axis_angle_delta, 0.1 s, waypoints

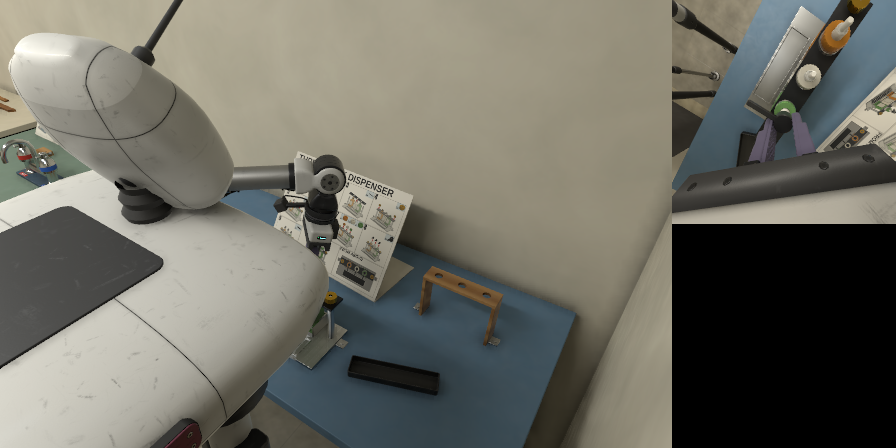R 563 111 209, -15 15 -98, 70 71 0, 23. Base. Camera -49 -417 852, 67 49 -56, 59 -81 -1

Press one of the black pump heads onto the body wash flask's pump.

position: 0.0 0.0 -1.3; rotation: -0.30 0.26 0.92 0.6; gripper: 0.0
base: 0.0 0.0 0.0
